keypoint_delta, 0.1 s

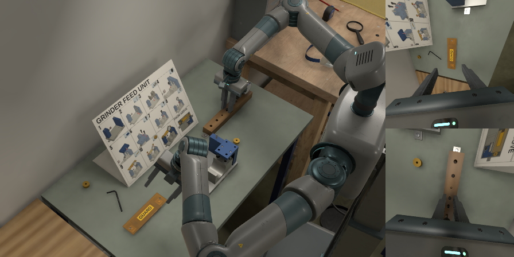R 202 1435 1360, 0 100 -1, -79 0 62, 22. L -56 1298 851, -39 92 6, 81 37 -46, 77. Camera 1487, 3 76 65, 100 -4 0

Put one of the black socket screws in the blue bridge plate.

R499504500 L500500500
